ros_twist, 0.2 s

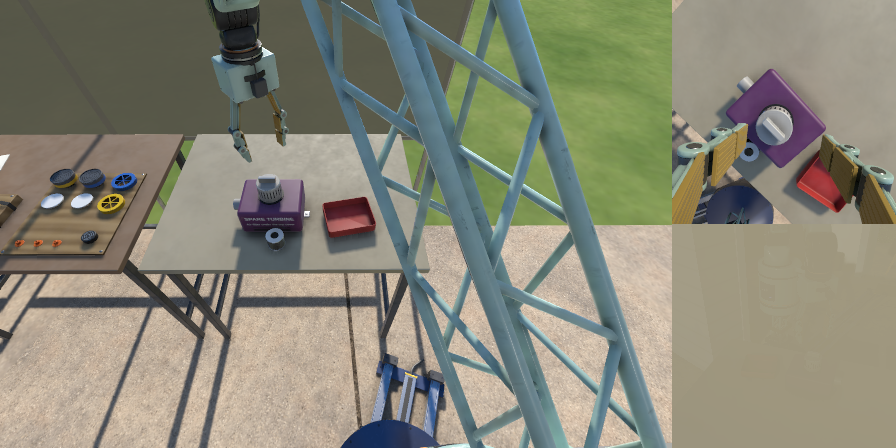R 642 662 282, -2 -1 -100, 86 -52 -1, 100. Base. Camera 50 236 832, 57 20 -79, 34 -94 0

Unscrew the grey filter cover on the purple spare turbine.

twist: {linear: {x: -0.001, y: 0.012, z: -0.045}, angular: {x: -0.02, y: -0.02, z: 0.01}}
gripper: {position: 0.100}
cmd_vel: {linear: {x: 0.000, y: 0.000}, angular: {z: 0.00}}
